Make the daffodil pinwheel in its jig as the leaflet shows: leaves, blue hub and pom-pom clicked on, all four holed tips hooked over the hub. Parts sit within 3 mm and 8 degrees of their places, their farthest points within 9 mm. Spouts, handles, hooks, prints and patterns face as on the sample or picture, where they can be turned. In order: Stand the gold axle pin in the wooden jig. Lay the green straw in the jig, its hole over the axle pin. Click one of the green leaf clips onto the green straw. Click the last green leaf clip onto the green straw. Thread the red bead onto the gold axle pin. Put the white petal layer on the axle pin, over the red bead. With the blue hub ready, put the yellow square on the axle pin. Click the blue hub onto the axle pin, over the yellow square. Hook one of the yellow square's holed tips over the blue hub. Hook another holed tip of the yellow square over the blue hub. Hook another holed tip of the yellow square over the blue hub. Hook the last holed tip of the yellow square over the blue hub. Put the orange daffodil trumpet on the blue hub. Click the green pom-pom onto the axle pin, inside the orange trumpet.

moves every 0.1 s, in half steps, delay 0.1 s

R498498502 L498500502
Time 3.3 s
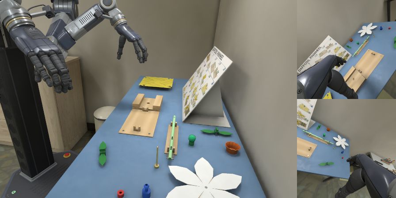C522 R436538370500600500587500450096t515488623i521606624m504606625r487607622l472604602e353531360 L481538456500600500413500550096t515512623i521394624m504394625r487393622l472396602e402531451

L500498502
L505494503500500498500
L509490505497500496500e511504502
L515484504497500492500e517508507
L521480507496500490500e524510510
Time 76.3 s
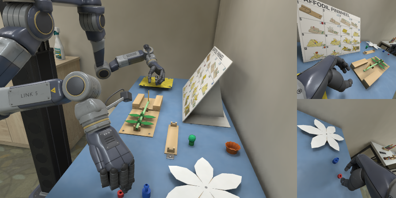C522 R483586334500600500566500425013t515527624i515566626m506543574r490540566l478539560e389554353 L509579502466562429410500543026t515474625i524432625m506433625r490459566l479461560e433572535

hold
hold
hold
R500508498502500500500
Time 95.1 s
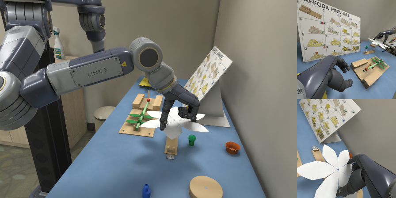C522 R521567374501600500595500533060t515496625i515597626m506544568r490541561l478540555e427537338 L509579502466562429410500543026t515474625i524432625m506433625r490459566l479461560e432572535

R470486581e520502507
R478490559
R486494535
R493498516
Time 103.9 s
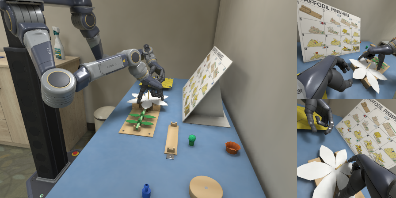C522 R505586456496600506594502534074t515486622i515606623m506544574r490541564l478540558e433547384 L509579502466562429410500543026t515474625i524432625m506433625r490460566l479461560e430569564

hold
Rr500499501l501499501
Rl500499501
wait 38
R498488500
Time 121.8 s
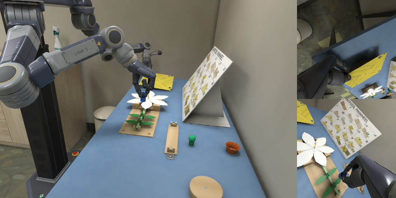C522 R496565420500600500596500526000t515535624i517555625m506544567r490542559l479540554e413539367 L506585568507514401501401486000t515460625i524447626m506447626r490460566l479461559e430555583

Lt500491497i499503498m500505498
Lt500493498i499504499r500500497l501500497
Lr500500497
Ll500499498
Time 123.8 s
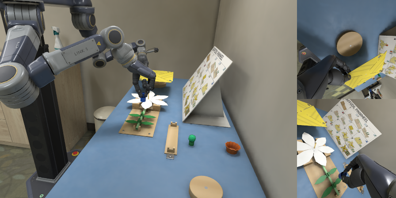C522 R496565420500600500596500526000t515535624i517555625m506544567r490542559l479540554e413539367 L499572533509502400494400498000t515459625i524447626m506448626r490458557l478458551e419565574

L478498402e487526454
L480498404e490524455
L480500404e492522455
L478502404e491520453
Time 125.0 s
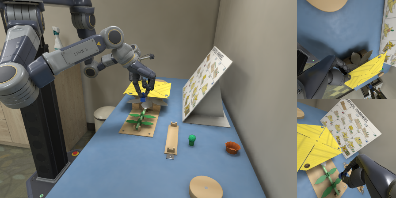C522 R496565419500600500596500526000t515535624i517555625m506544567r490542559l479540554e413539367 L491574490508502400494400498000t515459625i524447626m506448626r490457556l478458551e413576550

hold
hold
L499500504
hold
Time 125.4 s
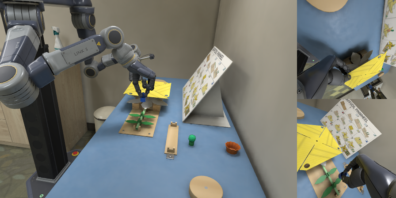C522 R496565419500600500596500526000t515535624i517555625m506544567r490542559l479540554e413539367 L491574490508502400495400498000t515459625i524447626m506448626r490457556l478458551e413576550

hold
L498500500
hold
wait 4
L496506501498500498500
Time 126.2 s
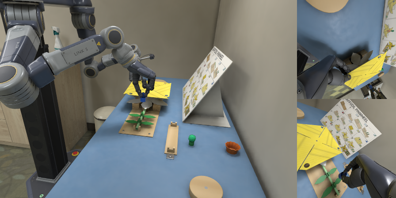C522 R496565419500600500596500526000t515535624i517555625m506544567r490542559l479540554e413539367 L491574490508502400495400498000t515459625i524447626m506448626r490457556l478458551e413576550

L496514501494502499500
L496516501496502499500
L498514500498502498500
L498514500
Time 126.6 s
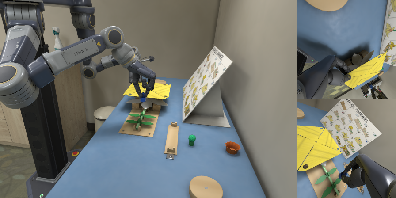C522 R496565419500600500596500526000t515535624i517555625m506544567r490542559l479540554e413539367 L490577490507499400494400501000t515459625i524447626m506448626r490457556l478458551e411576547

L498512502
L498510502
L496510501
hold
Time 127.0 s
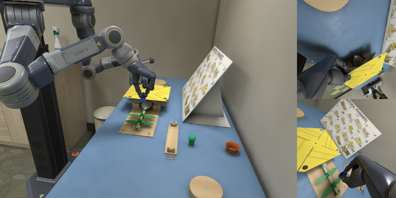C522 R496565419500600500596500526000t515535624i517555625m506544567r490542559l479540554e413539367 L490580491507498400493400501000t515459625i524447626m506448626r490457556l478458551e410577544

L498500500
hold
hold
hold
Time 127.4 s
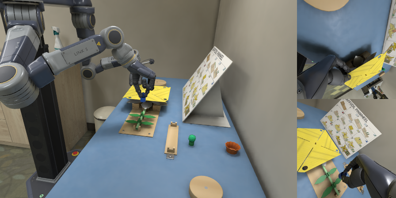C522 R496565419500600500596500526000t515535624i517555625m506544567r490542559l479540554e413539367 L490580490507499400494400501000t515459625i524447626m506448626r490457556l478458551e410577544

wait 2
L498508500502500500500t502485495i499506498m499507497
L498516500504500501500t502483493i498507497
L498520500506498501500m499508496e498500502
L498520502506498499500t501488496i499506498m500506497e498500500
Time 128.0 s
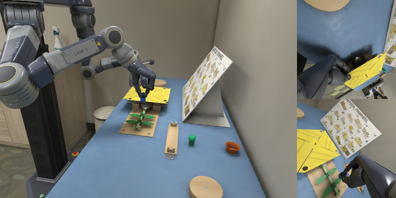C522 R496565419500600500596500526000t515535624i517555625m506544567r490542559l479540554e413540367 L490583490507501400494400499000t516458625i524446626m506448626r490457556l478458551e409577543

L498516502504500499500t500496499i500502499m500502499e499500494
L498512500t500501500i500499500m500499500
L498506500504500501500t500502500i500498500m500498500
L498498500508500500500t500503500i500497500m500497500
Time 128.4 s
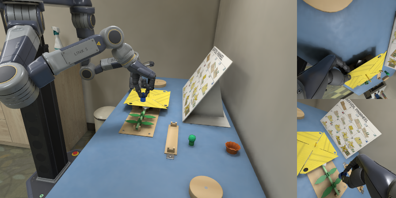C522 R496565419500600500596500526000t515535624i517555625m506544567r490542559l479540554e413539367 L490586491507504400494400496000t515460625i524445626m506447626r490457556l478458551e409577542

L498496500512498500500t500504500i500496500m500496500
L498496502516498501500t500508500i500493500m500492500r500502503l501502503
L498494500518500501500l500501503
L498496500516500501500i500497500r500502507l500501504
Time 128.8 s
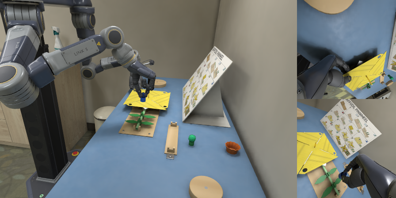C522 R496565419500600500596500526000t515535624i517555625m506544567r490542559l479540554e413539367 L491586490508513401495401487008t515464625i524441626m506442626r490457557l478459552e410576546

L498496500510498500500r500500504l500501502
Lr500500503l500500502
Lr500500502l500500502
hold
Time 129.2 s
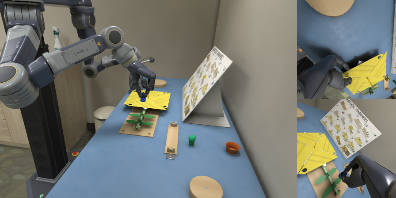C522 R496565419500600500596500526000t515535624i517555625m506544567r490542559l479540554e413539367 L491586490509521403495402478016t515469625i524438626m506438626r490459563l478460556e413576550

R498496502 Lr500500502l500500502
R498490502 L498502498507500503500r500501502l501501503
R496480503 L497504494516500507500
R499462506 L499506492524500510500
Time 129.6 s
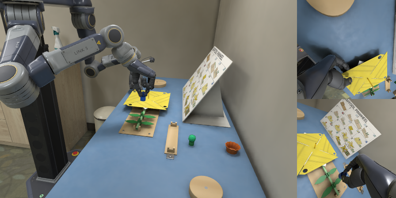C522 R496563420500600500596500526000t515535624i517555625m506544567r490542559l479540554e413539367 L490586490508525403497403475016t515469625i524438626m506437626r490460565l478460559e414575551

R501450516 L501506494528500509500
R505468550e550474507 L499502514526498507500
R509496582e565486522 L497500537521500502500
R510514596e569498534 L495494552515504495500e503488526
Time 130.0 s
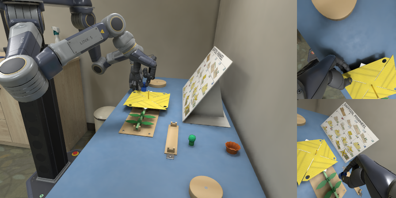C522 R497556427500600500596500526000t515535624i517555625m506544567r490542559l479540554e420534367 L490588492507544410503410456016t515469625i524438626m506437626r490460566l479461560e424572559

R510524598e567504542 L495488552510510490500
R512528595e564508549 L496480542507518482500
R511530592e559512554 L497476529506524477500
R510528586e553508553 L498478521503524475500
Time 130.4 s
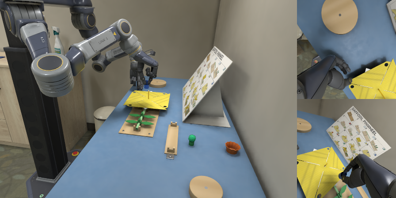C522 R500562449500600499596500526000t515535624i517555625m506544567r490542559l479540554e435535376 L490585502503550414489414450016t515469625i524438626m506437626r490460566l479461560e423570565

R508526574e546502550 L501478516501524475500
R504516554 L505482513500524476500
R502508532 L506486509500526476500
R498504513 L507488505500526476500
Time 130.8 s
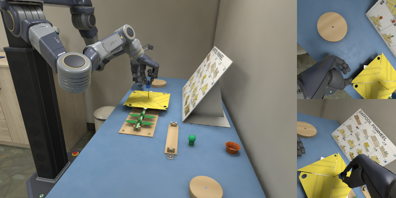C522 R502567463500600499596500526000t515535624i517555625m506544567r490542559l479540554e445536386 L491581505496551414463419454016t515469625i524438626m506437626r490460566l479461560e420568568

L509490502498524476500
L511494502497524474500
L512494500497524474500
L514494499498524476500
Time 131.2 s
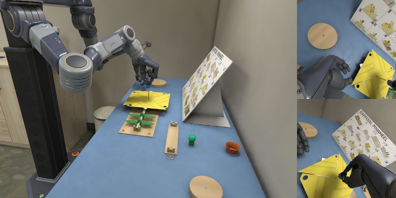C522 R502567464500600500596500526000t515535624i517555625m506544567r490542559l479540554e446536387 L493579506489551415440428464016t515469625i524438626m506437626r490460566l479461560e417568569

L516496497498524476500
L516498497496524476500e500496508
L515498495496524476500e502494510
R498498500 L515498495495524474500
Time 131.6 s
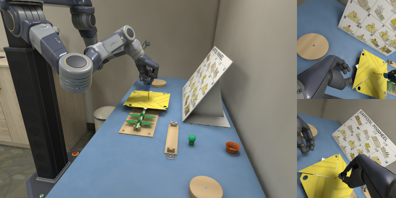C522 R502567464500600500596500526000t515535624i517555625m506544567r490542559l479540554e446536387 L496579506482552416423440479016t515469625i524438626m506437626r490460566l479461560e417567571

L515498495495526474500
L515498495496524476500
L515498493498524476500
L515498493498524476500
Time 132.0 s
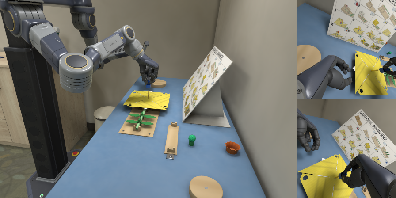C522 R502567464500600500596500526000t515535624i517555625m506544567r490542559l479540554e446536387 L500579505476553419411455497016t515469625i524438626m506437626r490460566l479461560e418566572

L515498495496524476500
L515500493495526474500
L515498495495526474500
L515498495498524476500
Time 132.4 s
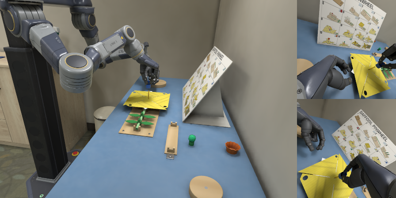C522 R502567464500600500596500526000t515535624i517555625m506544567r490542559l479540554e446536387 L504579503470556422405473517016t515469625i524438626m506437626r490460566l479461560e422566572

L515498493498524476500
L515498493496524476500
L515498495496524476500
L511498496496520480500e525490505
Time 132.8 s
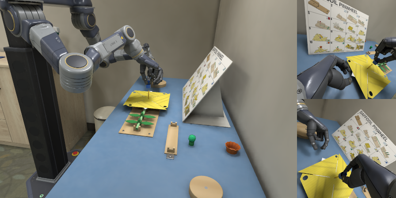C522 R502567464500600500596500526000t515535624i517555625m506544567r490542559l479540554e446536387 L508579503467559427407491535016t515469625i524438626m506437626r490460566l479461560e427564573

L507498495497514486500
L502498498499506492500
hold
hold
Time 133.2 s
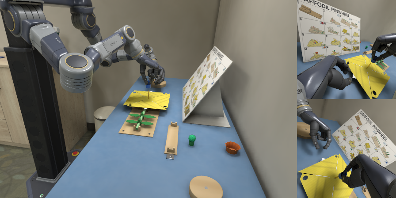C522 R502567464500600500596500526000t515535624i517555625m506544567r490542559l479540554e446536387 L509579502466561429410500544016t515469625i524438626m506437626r490460566l479461560e431563573

hold
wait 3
L497498496
hold
hold
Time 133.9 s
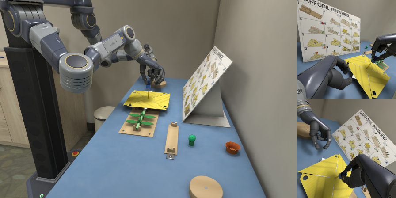C522 R502567464500600500596500526000t515535624i517555625m506544567r490542559l479540554e446536387 L509578502466561429410500543016t515469625i524438626m506437626r490460566l479461560e431563573

hold
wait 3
R500506498502500498500
R502512498504500497500
R500512498502500498500
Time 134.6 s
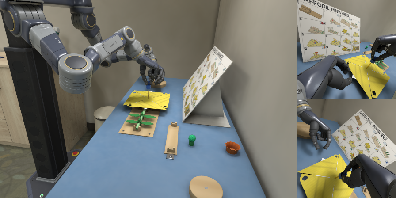C522 R503568464501600501596498526000t515535624i517555625m506544567r490542559l479540554e445537387 L509578502466561429410500543016t515469625i524438626m506437626r490460566l479461560e431563573

R500510498502500498500
R498510498
R498510498
R498510500
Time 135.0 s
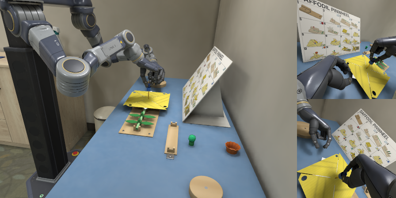C522 R503571464502600501596497526000t515535624i517555625m506544567r490542559l479540554e443539387 L509578502466561429410500543016t515469625i524438626m506437626r490460566l479461560e431563573

R498508500
R498504500
hold
R498500498
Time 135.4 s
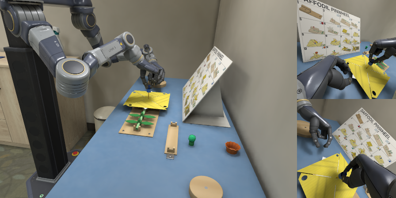C522 R503572464502600501596497526000t515535624i517555625m506544567r490542559l479540554e443540387 L509578502466561429410500543016t515469625i524438626m506437626r490460566l479461560e431563573

hold
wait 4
R498508500
R498518500
R498528498
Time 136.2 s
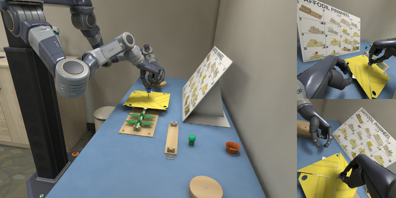C522 R503573464502600501596497526000t515535624i517555625m506544567r490542559l479540554e442540387 L509578502466561429410500543016t515469625i524438626m506437626r490460566l479461560e431563573

R498532498
R498528498
R498520500e496504499
R498516500
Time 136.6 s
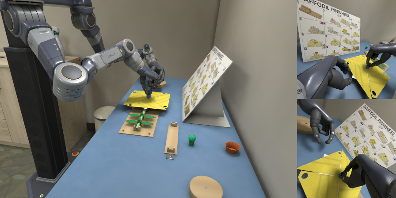C522 R503580464502600502596497526000t515535624i517555625m506544567r490542559l479540554e440544387 L509578502466561429410500543016t515469625i524438626m506437626r490460566l479461560e431563573

R498514498
R498518498
R498526498
R498530498
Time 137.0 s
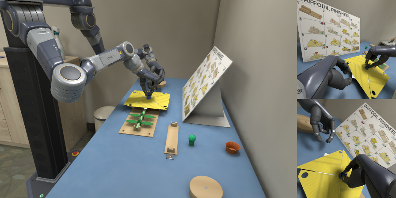C522 R503581464503600502596496526000t515535624i517554625m506544567r490542559l479540554e439544387 L509578502466561429410500543016t515469625i524438626m506437626r490460566l479461560e431563573

R498534498
hold
hold
R498528498
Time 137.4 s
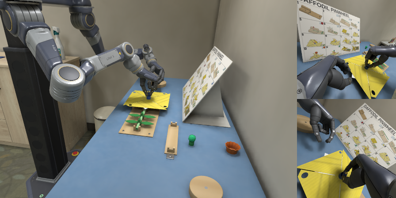C522 R503582464504600502596496526000t515535624i517554625m506544567r490542559l479540554e439545387 L509578502466561429410500543016t515469625i524438626m506437626r490460566l479461560e431563573

R498520498
R498512498 L502500500
R496504499
R496498499
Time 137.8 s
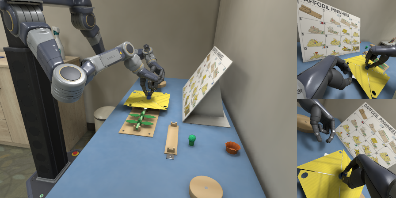C522 R503581464502600502596497526000t515535624i517554625m506544567r490542559l479540554e440544387 L509579502466561429410500543016t515469625i524438626m506437626r490460566l479461560e431563573

R496494501
R496492501
hold
hold
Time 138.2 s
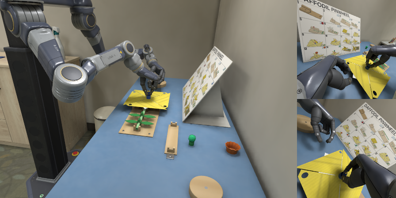C522 R503580464502600501596497526000t515535624i517554625m506544567r490542559l479540554e440544387 L509578502466561429410500543016t515469625i524438626m506437626r490460566l479461560e431563573

hold
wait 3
R498502498
Rt500503499
R500502500t500501500i500498500
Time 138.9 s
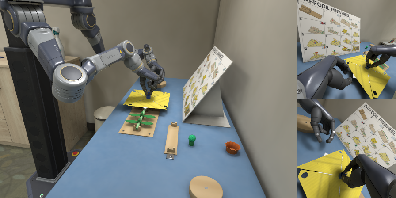C522 R503581464502600501596497526000t515535624i517554625m506544567r490542559l479540554e440544387 L509579502466561429410500543016t515469625i524438626m506437626r490460566l479461560e431563573

R498502500t500499500i500501500
R498500500t500498500i500502500
R498498498t500497500i500503500
Rt500496500i499505500
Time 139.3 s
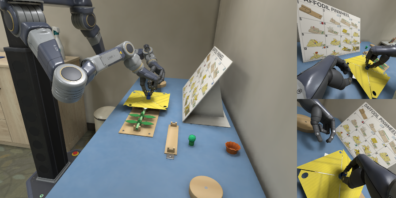C522 R503581464502600501596497526001t515534624i517556626m506544567r490542559l479540554e440544387 L509579502466561429410500543016t515469625i524438626m506437626r490460566l479461560e431563573

Rt500492500i499510500m500500502r500500502l500500502
R498498500t500495500i499509500m500501503l501498503
Rm500501504
Rm500500502r500500502l500499503
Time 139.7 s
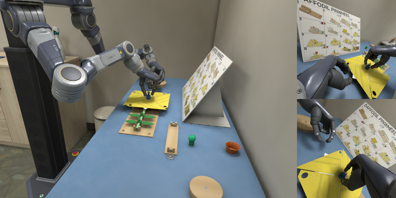C522 R503581464502600501596497526013t515527624i516566626m506544569r490542561l479539556e440544387 L509579502466561429410500543016t515469625i524438626m506437626r490460566l479461560e431563573

Rm500500502l500500502 Lm500500499
Rm500500502r500500502 Lt499504500i499494501m500503497
Rr500500502l500500501 Lt499517502i498479503m499514485
Rm500500502 Lt500532501i497467501m499520467
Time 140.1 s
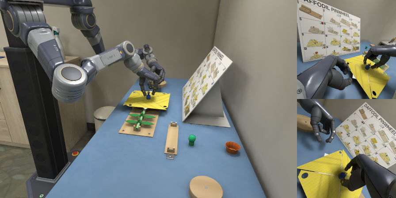C522 R503581464502600501596497526014t515526624i516567626m506544572r490542564l479539558e440544387 L509579502466561429410500543023t515474626i523429627m506443620r490460566l479461560e431563573

Rr500499501l500501501 Lt500536498i494466497m500512460
Rm500499501r500499501 Lt501527496i494478495m501505470
Rm500499501 Li495490497
Rr500499501 Lm501501494
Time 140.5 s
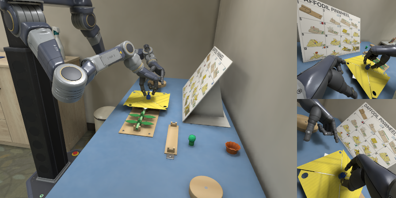C522 R503581464502600501596497526014t515526624i516567626m507544574r490541565l478539559e440544387 L509579502466561429410500543067t515509624i517398625m506457580r490460566l479461560e431563573

Lm500499496
Lm500499497
hold
hold
R498486498e507488497 L502498489508504499500t499491502i499509502
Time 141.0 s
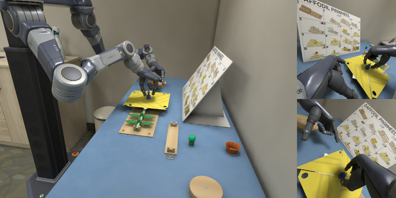C522 R503581464502600501596497526014t515526624i516567626m507543574r490540566l479539559e440544387 L509579502466561429410500543072t516512623i516395624m506457575r490460566l479461560e431563573

R498470498e511482496 L506496477516510497500t499484502i499516502
R498454498502502500500e511482494 L511494463522514498500t500485501i500515501
R495446497508504500500t500504500i500495500e507484493 L514492457526516497500t500490500i500510500
R494462489519508503500t500505500 L516492452528516497500t500491499i500509499
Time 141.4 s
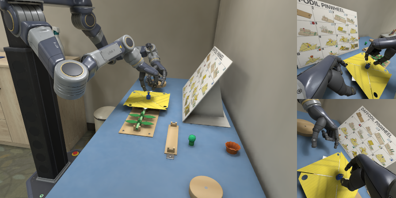C522 R502573464503600503597497525014t515527624i516567626m507543574r490540566l479539559e441541387 L511578496461570441414495550048t515497625i515411626m506457575r490460566l479461560e439558575

R491486483527514503500t500505500i500494500 L515492450528516497500t500489500i500511500
R487502484531516504500t500504500i500495500 L513492451528518497500t500489500i500511500
R487510484533514504500t500504500 L514492453529518494500t500489500i500512500
R489514484533514504500t500503499i500495499 L516494452529516494500t500491500i500510500
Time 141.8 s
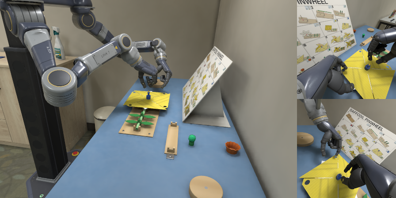C522 R501571462501597524599495515004t515533624i516560626m507543574r490540566l479539559e434546383 L515577486456582463421485560029t515485625i515424626m506457575r490460566l479461560e457548573

R489516484531516504500t500508498i501491497m500500498r500501498l500500498 L515494450528516497500t500491500i500506500
R487518486531516504500t500501500i500501500m499500500r499500500l501500500e433540502 L514494453528518497500t500500499e569440442
R487520486533514504500i500503501r500500501l500500501 L514494453530518496500t501495498i501509498m500500498r500499499l500500499
R487524484531514502500i499505501m500500501 L516494452530518496500t500499500i500502500m500500499r500499500l500500499
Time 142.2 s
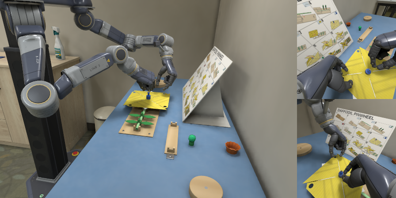C522 R498574460502588547600497502000t515537624i516555625m506543574r490540565l479539559e419556383 L519576477455589489429472565018t515477624i515431626m506457574r490460566l479461560e473535562

R487528486529514503500 L513494451528518495500t500493500i500505499m500500499r500500499
R490532490525512503500 L514494453528516495500t501490499i501508498m500500497r500500497l500500497
R492536491519510503500 L514496453528516497500t500501500i500499500m500500501r500500501l500500501
R495532497510506500500 L514500453528518497500t499503501i499494501
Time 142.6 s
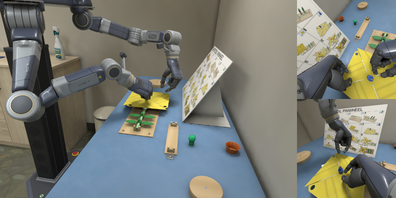C522 R496582457506575565600500490000t515535624i516558625m506544574r490540566l478539560e400566390 L523576465458589518438457566006t516469623i516440624m506457572r490460564l478461558e485522538

R496526501 L516502452528518495500t499505501l500500502
R498520502 L516512456526516495500
R498512502 L514524465522512496500
R496508503 L509528482512508498500
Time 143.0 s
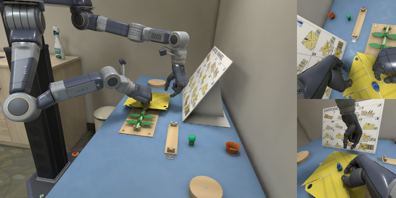C522 R497586457507574567599500490000t516536624i516558625m506544574r490540566l478539560e398567392 L526578457463585538445447564014t515474624i515433625m506457574r490460566l478461560e485517520

L506524497504502497500
Rt498499500 L503516506
R498506502
Rt497499501i500500501
